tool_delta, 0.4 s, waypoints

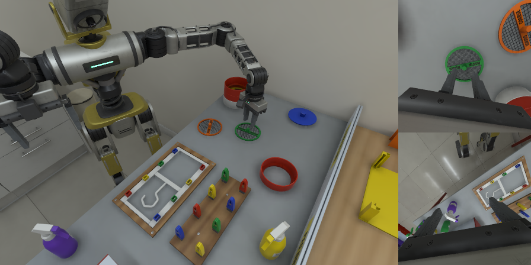R -375 361 379, 0 100 0, 86 0 52, 110. L 196 609 689, 0 100 0, -52 0 86, 35. Base. Camera 675, -2 70 72, 100 3 0

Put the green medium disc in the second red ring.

L500500545500500500500 B500500500
